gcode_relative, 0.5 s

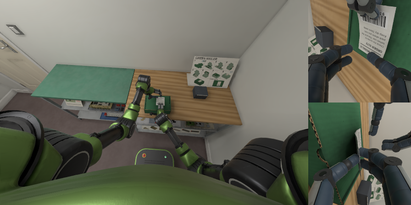R 526 -23 914, 94 2 -34, 34 1 94, 0, tips 0 -8 144, 12 5 147, -12 5 146. L 601 -1 942, 8 -70 -71, -8 71 -70, 24, tips 0 21 145, 12 -20 146, -12 -20 147. Base. Camera 100 4 1702, 49 3 -87, 7 -100 0

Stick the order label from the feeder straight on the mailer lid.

T1 G91 G1 X-1.4 Y0.8 Z-8.8 A-0.2 B13.8 C0.0 S0.0
T2 G91 G1 X6.2 Y-18.8 Z-25.2 A0.0 B0.0 C0.0 S24.6
